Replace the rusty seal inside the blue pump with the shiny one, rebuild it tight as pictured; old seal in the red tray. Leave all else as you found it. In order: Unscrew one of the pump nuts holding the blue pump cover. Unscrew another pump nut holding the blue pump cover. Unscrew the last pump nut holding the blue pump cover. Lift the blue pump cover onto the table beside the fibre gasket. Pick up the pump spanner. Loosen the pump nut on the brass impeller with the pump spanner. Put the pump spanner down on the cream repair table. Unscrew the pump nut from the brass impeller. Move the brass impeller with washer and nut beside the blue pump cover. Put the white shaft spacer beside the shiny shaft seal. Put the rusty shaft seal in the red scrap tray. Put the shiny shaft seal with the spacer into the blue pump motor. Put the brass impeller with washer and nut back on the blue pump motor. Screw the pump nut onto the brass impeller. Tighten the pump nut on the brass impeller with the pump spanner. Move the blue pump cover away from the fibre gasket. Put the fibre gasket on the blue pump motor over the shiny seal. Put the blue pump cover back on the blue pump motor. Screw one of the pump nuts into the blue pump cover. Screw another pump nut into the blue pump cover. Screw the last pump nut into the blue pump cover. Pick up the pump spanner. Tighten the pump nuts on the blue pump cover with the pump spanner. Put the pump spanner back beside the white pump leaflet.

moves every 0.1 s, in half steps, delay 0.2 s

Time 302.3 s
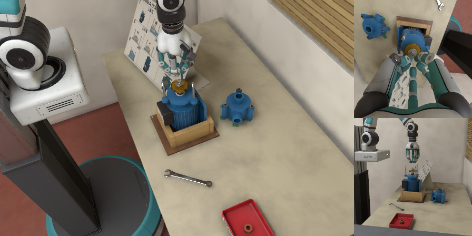C552 R484666430500600500407500536014t500486647i515495647m509512647r490513647l485495648e407538420

R499498498500478498500t500506497i492503496m495493496r505494496l509503495
R499498498500488500500t500501500i498501500m499499500r501498500l502500500
R499498498500494500500t500503498i496501498m498497498r502497498l504501498
Rt500499500i499500500m500501500r500500501l500499500
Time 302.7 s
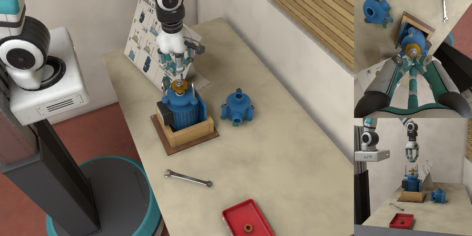C552 R484666430501600500401501510006t500489646i511496646m506508646r493510646l489497646e407538419

Rt500501500r501499500l501500500
hold
Rt500501500m500499500
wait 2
R498526500500500502500
R498552500
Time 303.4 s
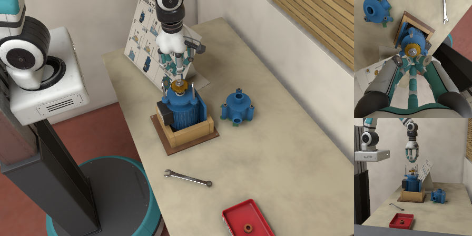C552 R484666430501600500400501508008t500488647i512496647m507510647r493510647l488496648e407538419

R500558498
R500546498500506500500
R499526498500544500500
R498508500500582498500
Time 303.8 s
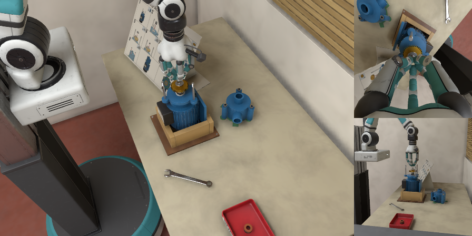C552 R484674431500600500400500508008t500488647i512496647m507510647r493510647l488496648e413540420

R496504499500602498500m499499500r501498499l502500499
R497504497500606500500i498501499
R497504497500606502500
R496504499500606500500t500502499i497502499m498499499r501497499l503500498
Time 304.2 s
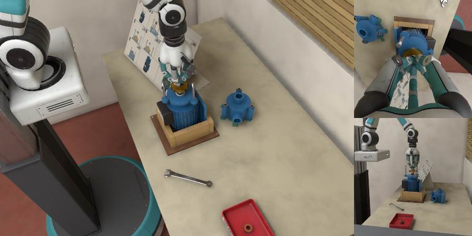C552 R485677431500600500417500555008t500488647i512496647m508510647r493510647l488497648e416540421

R496504499500606500500
R497504497500606500500m498498499
R497504497501606502500i497502498r502497498
R496504499502606500500t500503499i496502498m498498499l504500498
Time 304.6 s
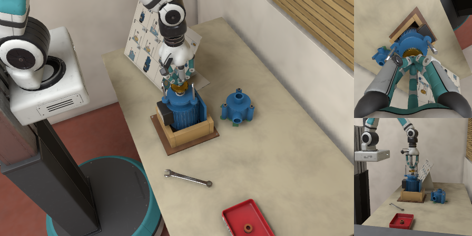C552 R485678431500600500480500598008t500488647i512496647m507509647r493510647l488496647e416540421

R496504499500606500500r502496498
R496502499500606502500
R498504500500606502500t500503498r502496498l505501498
R499504498500606500500i497501498m498497498
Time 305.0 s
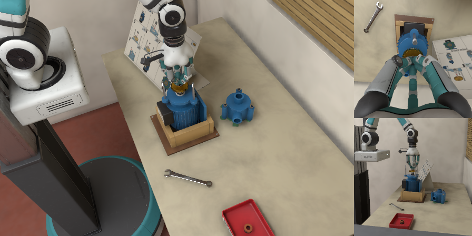C552 R485678430501600500554500584007t500489647i511496647m507510647r493510647l488496647e415540421

R496504499500606500500i498501499
R496504499500606500500r503495497
R496504499500606500500
R496504499502606500500i497501498l506501497
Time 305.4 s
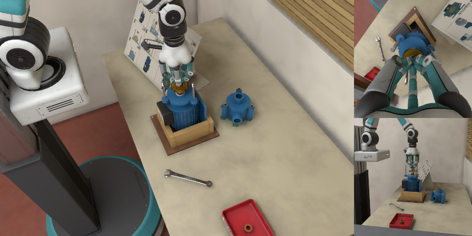C552 R485678431500600500598500521007t500489647i511496647m507510647r493510647l489497647e416541421

R496504499502606500500
R496504499500606502500m498496498r503494497
R496504499500606502500i496501498
R496504499500606500500i496502498m497496498
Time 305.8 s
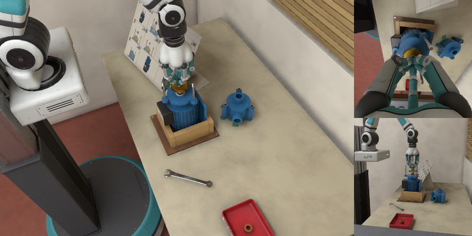C552 R485678430500600500584500446007t500489647i512496647m507510647r493510647l489497647e416541421

R496504499500606500500
R498504500500606500500t500504499i495502498
R498504500502606500500r502494497l506501498
R496504499500606500500
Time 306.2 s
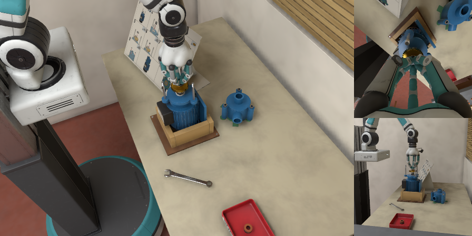C552 R485678430500600500522500402007t500489647i512496647m507509647r494510647l489497647e416541421

R496504499500606500500t500504498r502493497
R498504500500606500500m497496498l506501497
R498504500500606500500i494502497
R498504500500596500500t500504497r502494496
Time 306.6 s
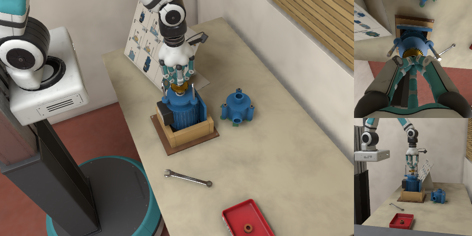C552 R484678431500600500447500415006t500489647i512496647m507509647r494509647l489497647e416541421

R497504497500558500500
R497504497500522500500i494503497m496495497l503501498
R498504500
hold
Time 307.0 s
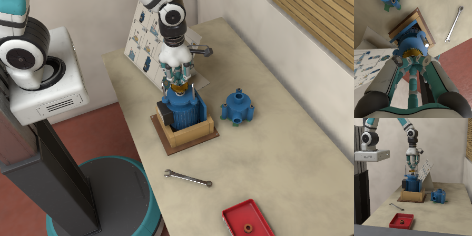C552 R484678430500600500407500463006t500489647i511496647m507509647r494508646l489496647e416541421

Ri493503496r502495498l503501498
R498500500l501501499
R498492500
R498488500502476500500t500503499i493503496r502497499
R498490500502434500500t500501500i498501499m499498499r501500500
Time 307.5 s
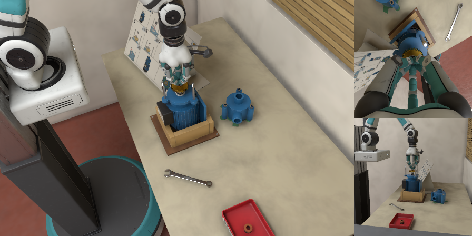C552 R484678430500600500406500465006t500489646i511496647m507509647r493508646l489496647e415540421

R499496498500404500500t500500501i499500500m500500499r501501500
R499498498500394500500i500501500m500500499
R499498498500394500500t500501500i499500500
R499498498500394500500t500501499i499500499m499499499
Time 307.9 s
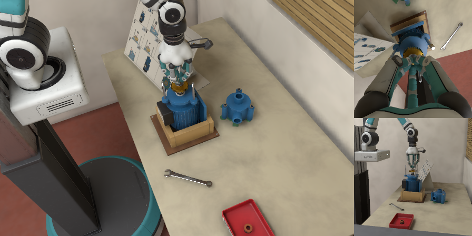C552 R484676431500600500429500430006t500488647i511496647m507509647r493509647l488496647e414540421

R499498498500394500500m499499500
R499498498500394500500
R500500498502392500500
R498500500502392500500
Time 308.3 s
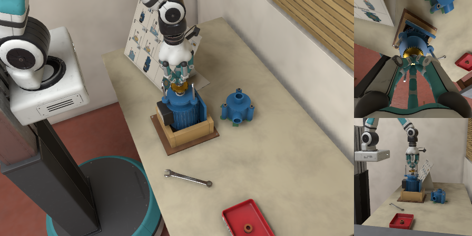C552 R484676430500600500500500400007t500488647i512496647m507510647r493509647l488496647e414540421

R498498500500394500500
R499498498500394500500
R499498498500394500500
R499500498500394500500
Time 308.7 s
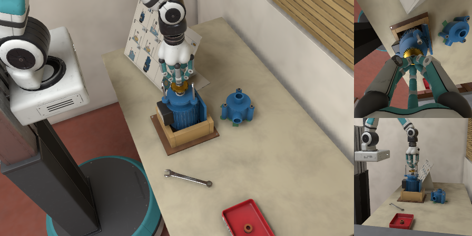C552 R484676431500600500571500430008t500488647i512496647m507510647r493509647l488496647e414540421

R498500500500394500500
R498498500500394500500
R499498498502392500500
R499498498502392500500
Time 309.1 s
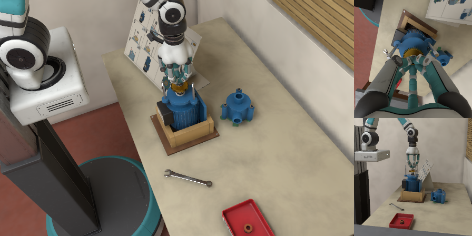C552 R484676431500600500600500502008t500488647i512496647m507510647r493509647l488496647e414540421

R500500498500394500500
R499500498500394500500
R499498498500394500500
R499498498500394500500
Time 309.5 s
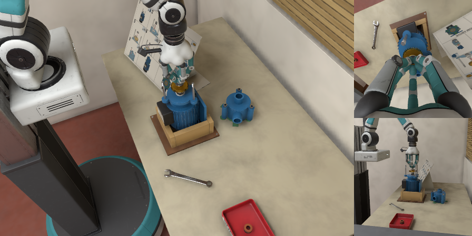C552 R484676431500600500569500573008t500488647i512496647m507510647r493509647l488496647e415540421

R498498500500394498500
R498500500500394500500
R498498500500394500500
R499498498500392500500
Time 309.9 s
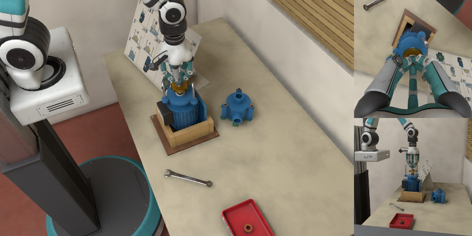C552 R484676430500600500496500600008t500488647i512496647m507510647r493509647l488496647e414540421

R499498498500392500500
R499500498502394500500
R499500498502394500500
R499498498500404500500
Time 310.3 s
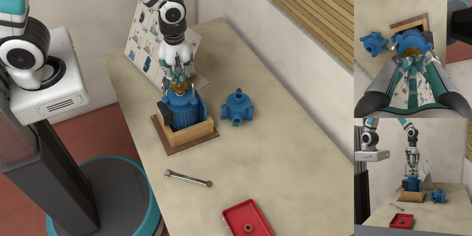C552 R484676430500600500426500567008t500488647i512496647m507510647r493509647l488496647e414540421

R498498500500442498500
R498498500500480498500
hold
hold
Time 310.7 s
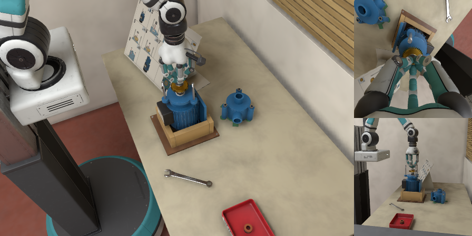C552 R484676431500600500400500509008t500488647i512496647m507510647r493509647l488496647e414540421

R499508498
R499514498500508500500
R499512498500544500500
R498506500500582500500
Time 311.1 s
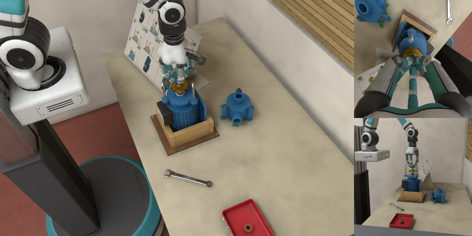C552 R484677431500600500400500508008t500488647i512496647m507510647r493509647l488496647e415540421

R496504499500602500500
R496504499501606502500i498500499
R497504497501606502500l502500499
R497504497500606500500i497501499l503500499
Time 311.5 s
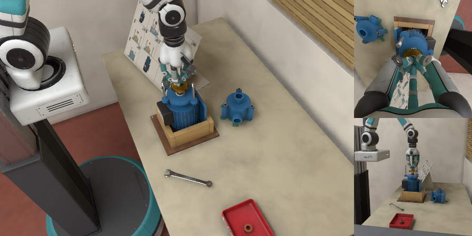C552 R485678431501600500417501555008t500488647i512496647m507510648r493510647l488497647e416540421

R496504499500606500500t500502499
R496504499500606502500i497501499
R496504499500606502500l504500499
R496504499500606500500i497501499r501498499
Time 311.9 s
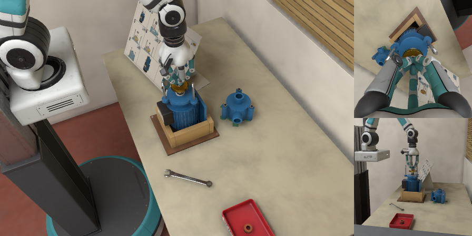C552 R485678431501600500479500598008t500488647i512496647m507510648r493510647l488497647e416541421

R496504499500606500500r501497499
R496504499502606500500i496501498l505500498
R498504500502606500500t500502499
R496504499500608502500t500503499r501497498
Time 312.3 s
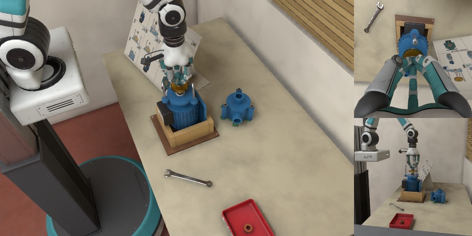C552 R485678430500600500554500584008t500488647i511497647m507510648r493510647l488497648e416541421

R496504499500606502500r501496498l506500497
R496504499500606500500i496501498
R496504499500606500500r501496498
R498504500502606500500m499498499
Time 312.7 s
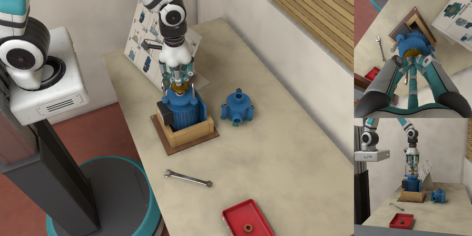C552 R485678430500600500598500522008t500489647i511497647m507511648r493510647l488497647e416541421

R498504500502606500500r501495498
R497504497500606500500m499497498
R496504499500606500500i495500497m498497498l506500497
R498504500500606500500m498497498r501495497
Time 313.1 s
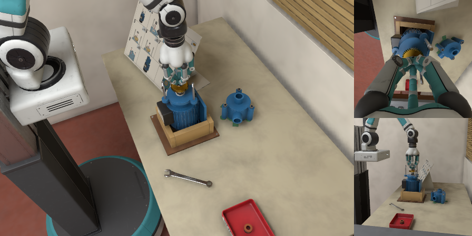C552 R485678431500600500585500447008t500489647i511497647m507511648r493510647l489497647e416541421

R498504500500608500500m498496498
R496504499500608500500
R496504499500606500500m497496498r502494498l504500499
R499504498500606500500r502495498l501500499
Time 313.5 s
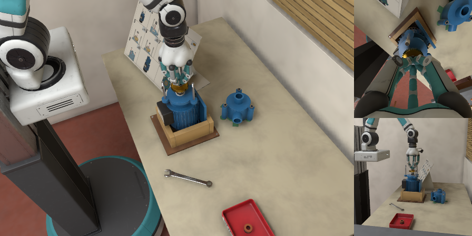C552 R485678431500600500522500402008t500489647i511497647m508510647r493510647l490497647e416541421

R499504498500606500500i494501497m496496497
R498504500500606500500i495501498l502500499
R496504499500606500500t500503498i498501499m496496497l502500499
R496504499500596500500i499501500r502496498l501501500
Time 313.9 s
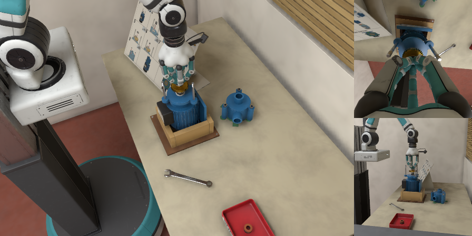C552 R485678430500600500447500415007t500489647i511496647m508509647r493508647l489496647e416541421

R496504499500558500500
R499504498502522500500i498501499m496496497
hold
Rt500504498
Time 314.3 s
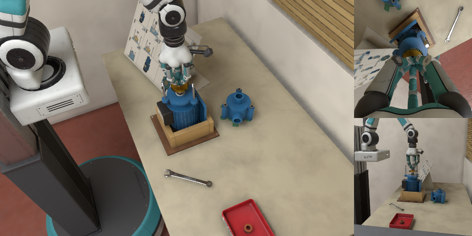C552 R484678431500600500407500463006t500489647i512496647m507509647r493508646l488496647e416541421

R496502499i497502499m495496497
R496494499
R498488500500490502500t500502498i499501498m496497497r501499498l500500499
R498490500500452500500t500500499i500500499m500500499r500501500
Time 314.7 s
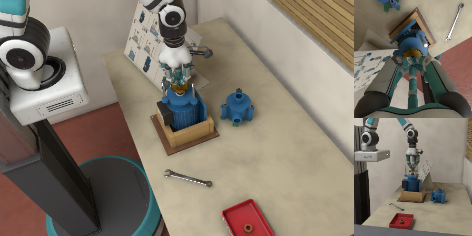C552 R484678430500600501406500465006t500489646i512496647m507509647r493508646l488496648e416541421

R499496498500416500500t500498500m501501500r500502500
R499500498500400500500
R500500498500396500500
R499500498500394500500
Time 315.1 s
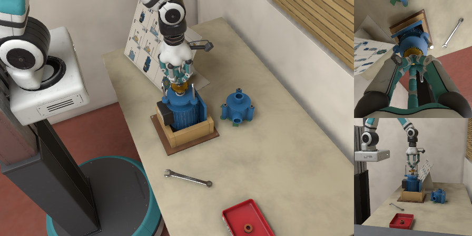C552 R484676431500600500423500436007t500488646i512496647m507510646r493509646l487495647e415540421

R499500498500394500500
R498498500500396500500
R498498500502396500500
R499500498502396500500
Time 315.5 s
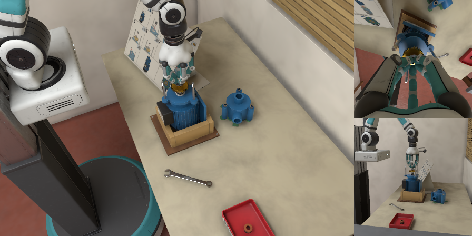C552 R484677430500600500490500400009t500488646i512496647m507510647r493510646l487495647e415540421

R499500498500396500500
R499500498500396500500
R499500498502396500500
R499500498502396500500
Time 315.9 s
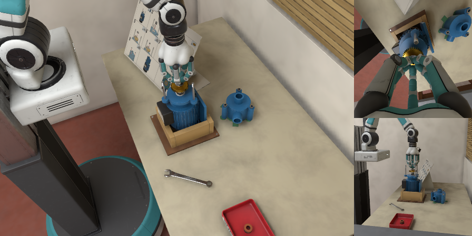C552 R484677430500600500563500422009t500488646i512496647m507510647r493510646l487495647e415540421

R499498498500396500500
R498498500500396498500
R498500500500394500500
R499500498500394500500
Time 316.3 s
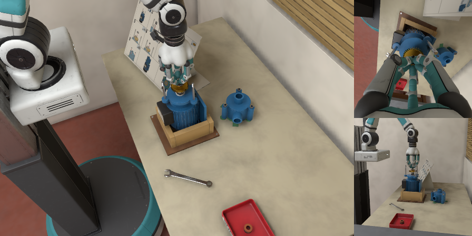C552 R484677430499600500599501489009t500488646i512496647m507510647r493510646l487495647e415540421

R499498498500396500500
R499498498500396500500
R498500500500396500500
R498500500500396500500
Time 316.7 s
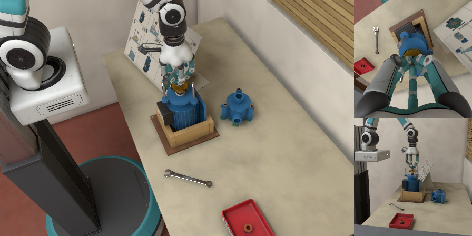C552 R484677430500600500578500562009t500488646i512496647m507510647r493510646l487495647e415540421

R499500498500396500500
R499498498500396500500
R499498498500396500500
R498500500502396500500
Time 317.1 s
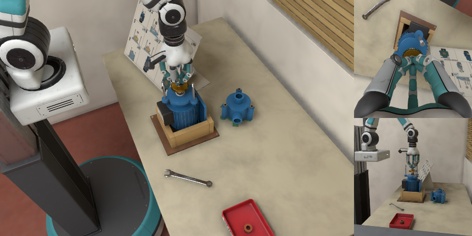C552 R484677430500600500512500599009t500488646i512496647m507510647r493510646l487495647e415540421

R498500500502396500500
R500500498500394500500
R499498498500394498500
R499498498500396498500
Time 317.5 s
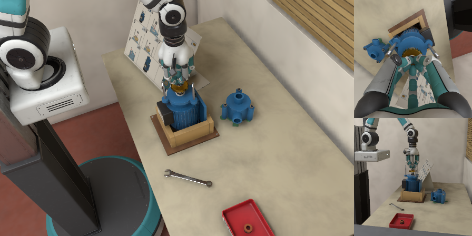C552 R484677431499600500439499579009t500488646i512496647m507510647r493510646l487495647e415540421

R499498498500410500500
R498500500500448500500
R498500500500482500500
hold
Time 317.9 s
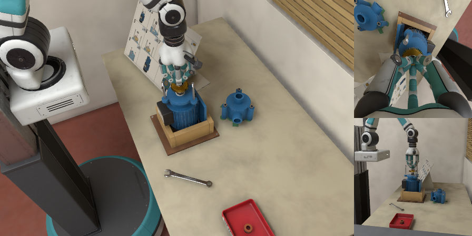C552 R484677430500600500401500517009t500487646i512496647m507510647r493510646l487495647e415540421

hold
R499508498
R499514498500508500500
R499512498500544500500
